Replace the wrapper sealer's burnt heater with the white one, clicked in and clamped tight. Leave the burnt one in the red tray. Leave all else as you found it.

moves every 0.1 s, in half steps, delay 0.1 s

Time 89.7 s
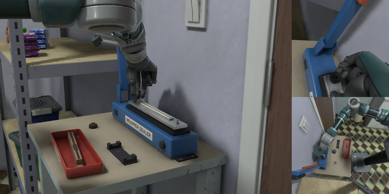C515 R499563495500600500529500596036t515523624i524576626m506571626r490540566l479538559e487497390

R482500463i499492500
R464500475500500500500i500490499
R452500493e498466501
R452500509i501497499e498466517
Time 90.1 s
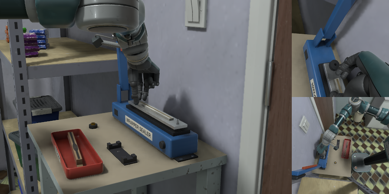C515 R498563489500600500530500595032t515523624i523569626m506571625r490540566l479539559e487496385

R456500515i500502500
R461504522i500504500
R471504534m501506502
R490504540m501508502
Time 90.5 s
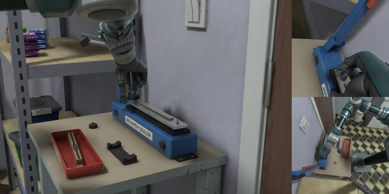C515 R489563492501600501530499595029t515523624i524569625m506565623r490540566l479539559e486491390

R512504536m501509503
R530502520m500508503
R537500502m500505502
R539500488
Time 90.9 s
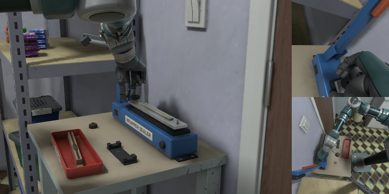C515 R492563498500600500529500596035t515523624i524571625m507575627r490540566l479539559e486493395

R538498484m499499499
R531498482m499497499
R521500472m500496499
R504500465i499494500
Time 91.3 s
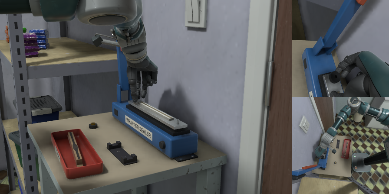C515 R499563496500600500530500596037t515523624i525576626m506575626r490540566l479539559e486493392

R482500463i499492499
R464500475i499491499
R452500493
R450500510
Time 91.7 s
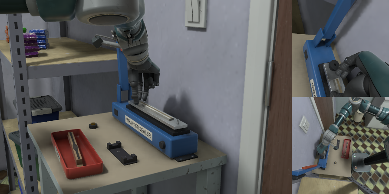C515 R497563488500600500530500595032t515523624i523568625m507572626r490540566l479539559e487493386

R455502516i501502501
R460502523i501503500e498498527
R469504536i501503500e495496536
R490504540m501508502
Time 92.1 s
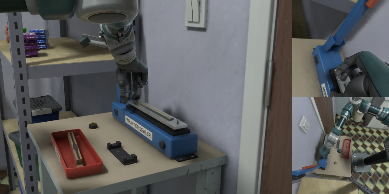C515 R489563492500600500530499595030t515523624i524569625m506565624r490540566l479539559e486491391

R511504534m500509502
R530500520m500508502
R537500502
R539498488
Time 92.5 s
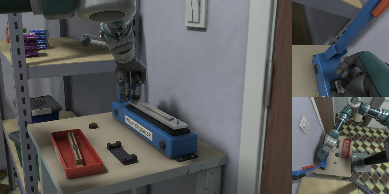C515 R492563498500600500529500596035t515523624i524571625m507575626r490540566l479539559e486493395

R538498484m499499500
R531498482m499497499
R524500472m500496499
R504500465i498494500
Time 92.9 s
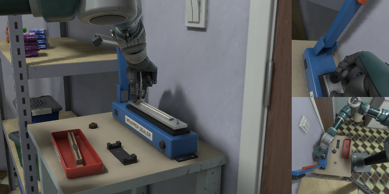C515 R500563495500600500530500596037t515523624i525576626m506574626r490540566l479539559e486493391

R481500462i498492500
R464500475i499491499m500499500
R452500493i500493499
R450500510
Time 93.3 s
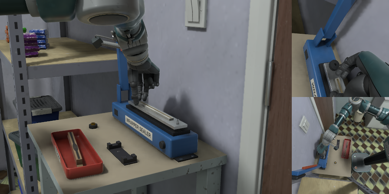C515 R498563489500600500530499595033t515523624i522569626m507572626r490540566l479539559e487493386

R454502515i501502500
R460502523i501504500
R470502537
R491504542m501507502
